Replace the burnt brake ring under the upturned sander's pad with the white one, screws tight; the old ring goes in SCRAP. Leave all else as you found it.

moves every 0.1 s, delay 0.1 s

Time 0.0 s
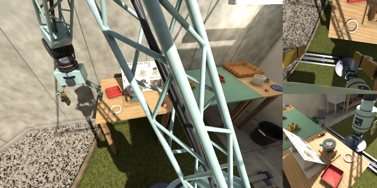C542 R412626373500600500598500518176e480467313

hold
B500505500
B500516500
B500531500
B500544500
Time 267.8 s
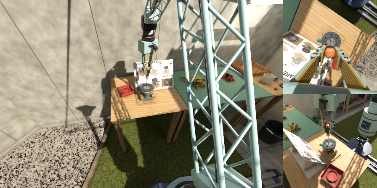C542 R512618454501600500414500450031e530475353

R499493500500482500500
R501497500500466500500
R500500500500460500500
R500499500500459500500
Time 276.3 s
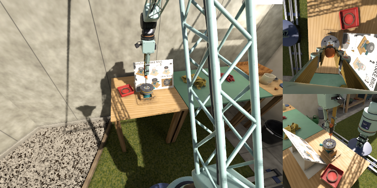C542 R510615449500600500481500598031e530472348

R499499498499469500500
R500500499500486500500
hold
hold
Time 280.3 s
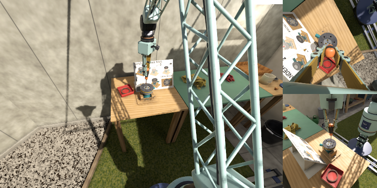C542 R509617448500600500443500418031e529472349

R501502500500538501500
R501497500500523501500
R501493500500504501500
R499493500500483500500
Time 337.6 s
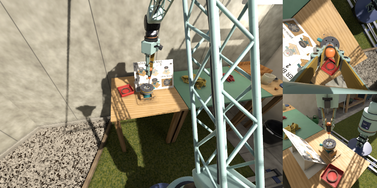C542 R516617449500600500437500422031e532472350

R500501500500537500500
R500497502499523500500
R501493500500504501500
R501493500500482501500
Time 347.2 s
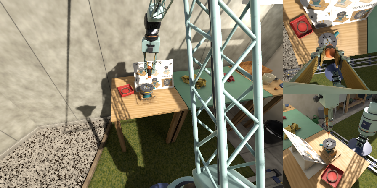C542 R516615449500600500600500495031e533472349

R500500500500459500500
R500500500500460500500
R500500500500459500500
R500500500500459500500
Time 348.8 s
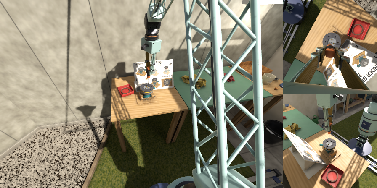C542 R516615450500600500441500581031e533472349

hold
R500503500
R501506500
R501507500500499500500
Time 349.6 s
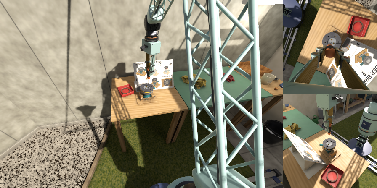C542 R516617450500600500455500589031e533472350

R500503500500542500500
R500503499500542500500
R500503499500542500500
R500503499500542500500
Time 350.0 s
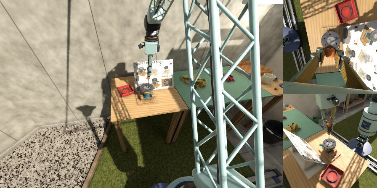C542 R516617450500600500514500599031e532472350

R499503499500542500500
R499503499500542500500
R499503499500541500500
R500503501499541501500
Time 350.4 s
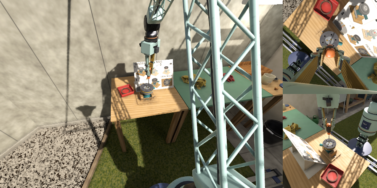C542 R516617449501600501569499573031e532472349

R500503501499542501500
R500503500500542501500
R501503499500542501500
R501503500500542501500
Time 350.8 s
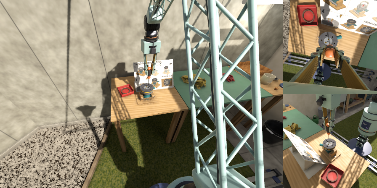C542 R516617450501600500598499520031e532472350

R500503500500542501500
R499503500500542500500
R499503500500542500500
R499503500500541500500
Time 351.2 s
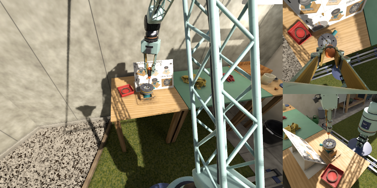C542 R516617450501600500592500460031e532472350

R500503500500541501500
R500503498501542501500
R501503500500542501500
R499502500500542500500
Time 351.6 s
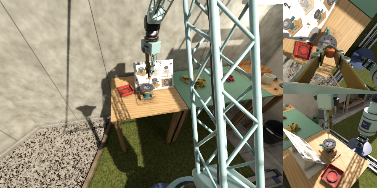C542 R516617449500600500552500415031e532472350

R499503500500542500500
R499503499501542500500
R500503501500542501500
R500503501500541501500
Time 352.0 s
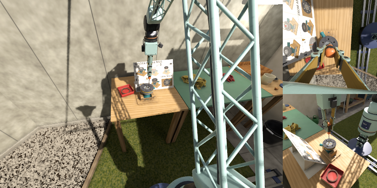C542 R516617449501600500493500400031e532472349

R501503501500541501500
R500502499501542500500
R500503499501542500500
R500503499501542500500
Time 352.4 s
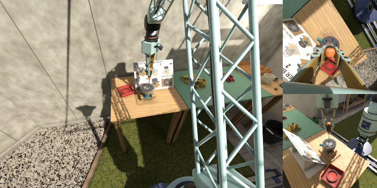C542 R516617449500600500437500422031e532472350

R500501501500538500500
R500497502499523500500
R500493500500504500500
R500493499501482500500
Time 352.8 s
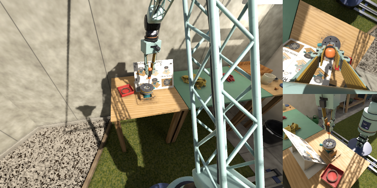C542 R516617449500600499411500455031e533472350

R500497499501467500500
R500500500500460500500
R500499500499459500500
R500499499500460500500
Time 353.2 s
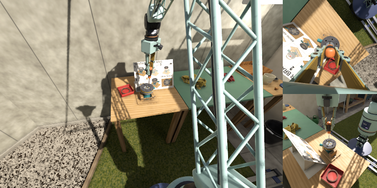C542 R516615449500600500442500418031e533471349

R500500500500460500500
R500500500500459500500
R500500500500459500500
R500500499500459500500
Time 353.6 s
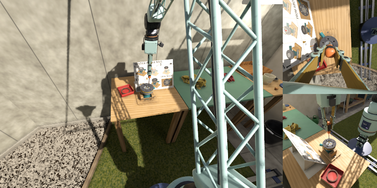C542 R516616449500600500499500400031e533471348

R500499500500459500500
R501500500500460500500
R501500501499460500500
R501500500500459500500
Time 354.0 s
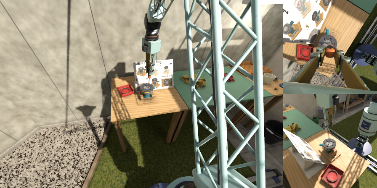C542 R516616449500600500556500417031e533471348

R500500501500459500500
R500500500500459500500
R500499501500459500500
R500500501500459500500
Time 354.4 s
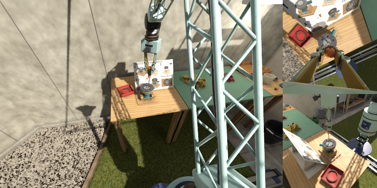C542 R516616449500600500593500465031e533471349

R500500500500459500500
R500500500500459500500
R500500500500459500500
R500500501500459500500
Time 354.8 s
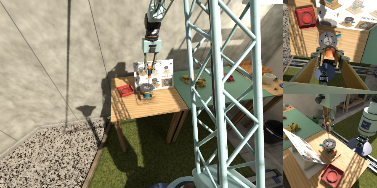C542 R516615449500600500597500525031e533472349

R500500501500459500500
R499499500500459500500
R499499499501459500500
R500500499501459500500
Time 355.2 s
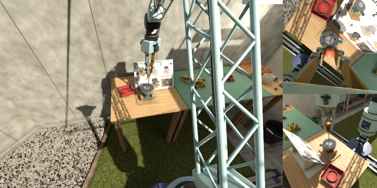C542 R516615450500600500565500576031e533472349

R500500500500459500500
R500500500500459500500
R500500500500459500500
R500499500500459500500
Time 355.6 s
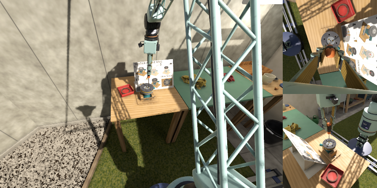C542 R516616449500600500509500600031e533471349

R500499500500459500500
R500500500500459500500
R500500500500464500500
R500500500500479500500
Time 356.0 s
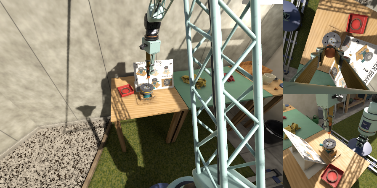C542 R516615450500600500451500587031e533471349

hold
hold
R500500500500500500500
R500501500
R499503500
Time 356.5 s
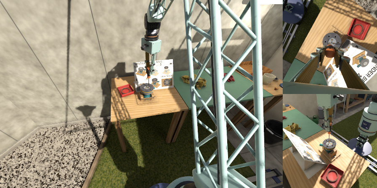C542 R516616449500600500441500581031e533471349

R499506500
R500506500
R500505500500505500500
R500503500500520500500
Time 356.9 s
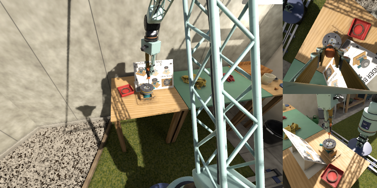C542 R516617449500600500441500581031e532472349

R500503500500534500500
R500503500500540500500
R500503500500542500500
R500503500500542500500
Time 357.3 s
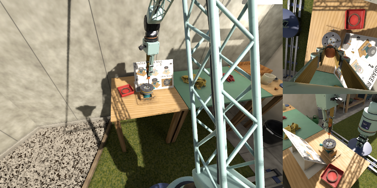C542 R516617450500600500479500598031e532472350

R500503499500541500500
R502502499500542501500
R501503499500542501500
R501503500499542501500
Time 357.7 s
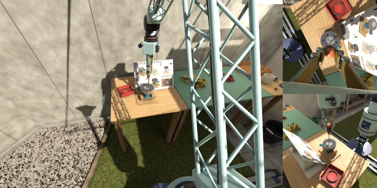C542 R516617449500600501539499592031e532472349

R499502500499541500500
R500503500499541500500
R499503500499541500500
R500502499500542501500
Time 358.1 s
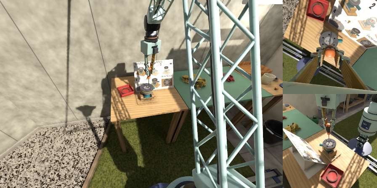C542 R516617450500600500585499553031e532472350

R500503499500542501500
R500503499500541501500
R500503500499541501500
R500503500499542501500
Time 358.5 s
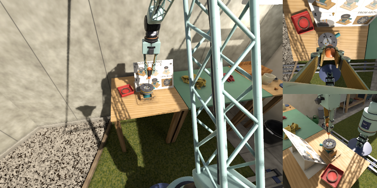C542 R516618449500600501600500495031e532472349

R500503499500542501500
R500503499500542501500
R498502501499541500500
R500503501499541501500
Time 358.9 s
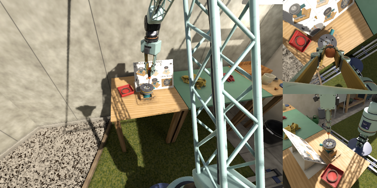C542 R516618449500600501578500438031e532472349

R500503500500541501500
R500502499501542501500
R499502500500542500500
R499502502499541500500
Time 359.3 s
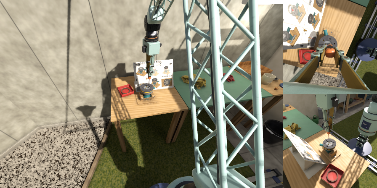C542 R516618449500600501528500404031e532472350

R500503501500541501500
R501502500501541501500
R501503499501542501500
R500502501500542500500
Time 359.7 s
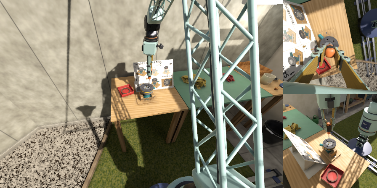C542 R516618450500600500468500405031e532472350

R500503499501541500500
R500503500500541500500
R500501500500535500500
R500496500500520500500
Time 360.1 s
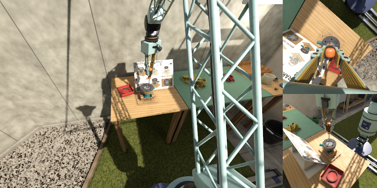C542 R516618449500600500419500441031e533472350

R500493500500499500500
R500493499501478500500
R499497501500465500500
R500500500500460500500
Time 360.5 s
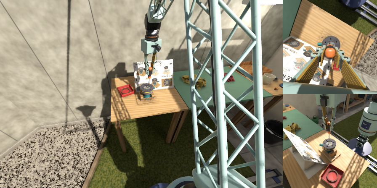C542 R516616449500600500418500443031e533471349

R500500499500459500500
R500499500500459500500
R500499500500459500500
R501500499500459500500
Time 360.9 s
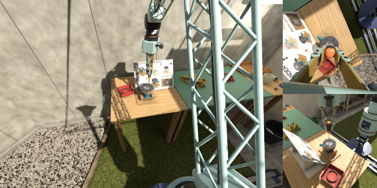C542 R516616449500600500464500407031e533471349

R500500500500460500500
R500500500500459500500
R501500500500459500500
R501500500500459500500
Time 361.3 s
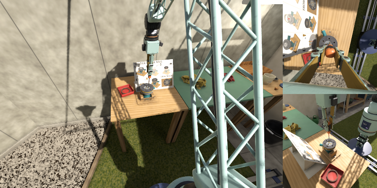C542 R516616449500600500525500403031e533471349

R500499501500459500500
R498500500500459499500
R500500500500459500500
R501500501500459500500
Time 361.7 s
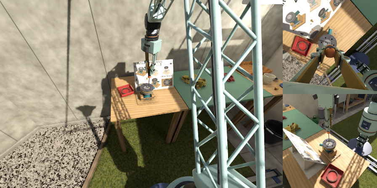C542 R516616449500600500576500435031e533471349

R501499500500460500500
R500499500500459500500
R500500501500459500500
R500500501500459500500
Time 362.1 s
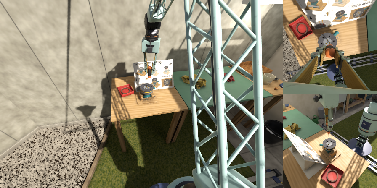C542 R516615449500600500599500490031e533471349

R500500500500459500500
R500499500500459500500
R500500501500459500500
R499500500500459500500
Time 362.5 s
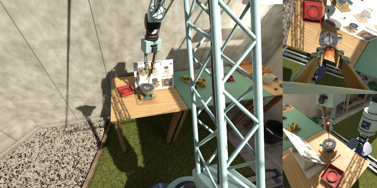C542 R516616450500600500587500549031e533472349

R499500500500459500500
R500500501500459500500
R500500501500459500500
R500500500500459500500
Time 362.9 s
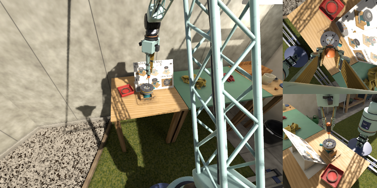C542 R516616450500600500543500590031e533472349

R499500500500459500500
R499500500500459500500
R499500499500459500500
R500499499500459500500
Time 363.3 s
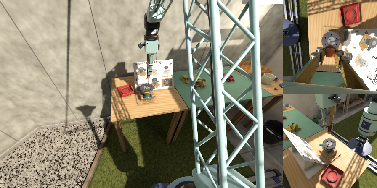C542 R516616450500600500483500599031e532472349

R500499500500467500500
R501500500500483501500
R501500500
R500500500500500500500
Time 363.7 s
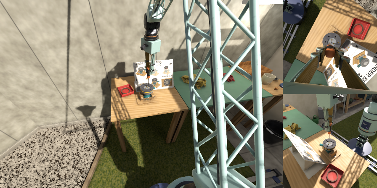C542 R516616450500600500441500581031e532472349

hold
hold
R500503500500499500500
R500506500
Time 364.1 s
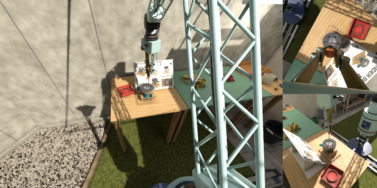C542 R516616450500600500441500581031e532472349

R500507500
R500504500500503500500
R500502500500517500500
R500503500500533500500
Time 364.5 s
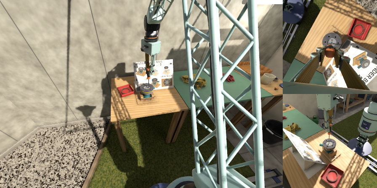C542 R516618450500600500442500581031e532472350

R500503500500540500500
R500503500500541500500
R500503500500542500500
R500503499500542500500
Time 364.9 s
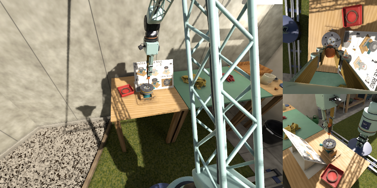C542 R516618450500600500491500600031e532472350

R500503499500542500500
R501502499500541501500
R501502499500541501500
R501502498500542501500
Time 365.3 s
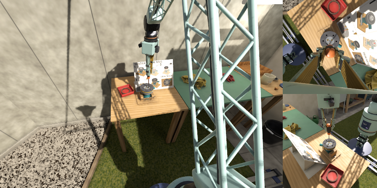C542 R516618450501600500550499587031e532472350

R499503500499542500500
R499502500499542500500
R499502500499541500500
R500502499500541501500
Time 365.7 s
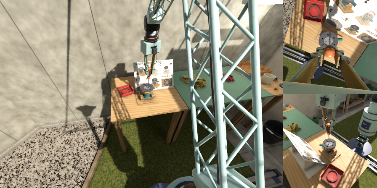C542 R516618449501600500591499542031e532472349

R500502499500542501500
R500503501499542501500
R500503501499542501500
R500502500500541501500
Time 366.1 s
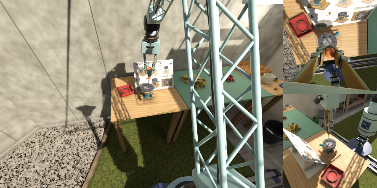C542 R516618450501600500598499482031e532472350

R500502498501541501500
R500503498501542501500
R500503500500542501500
R500503502499542501500
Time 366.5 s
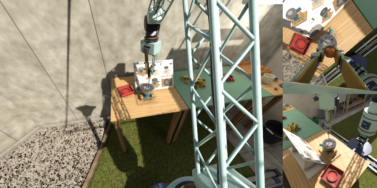C542 R516618449501600501570500429031e532472349

R500502502499542501500
R499502499501542500500
R499502499501541500500
R499503499501541500500
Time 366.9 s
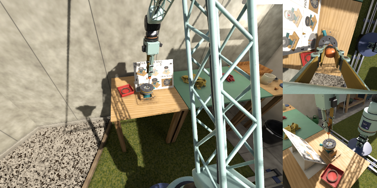C542 R516618449500600500516500401031e532472350

R500503501500541501500
R501502500500542501500
R501502500500542501500
R500502500500542500500
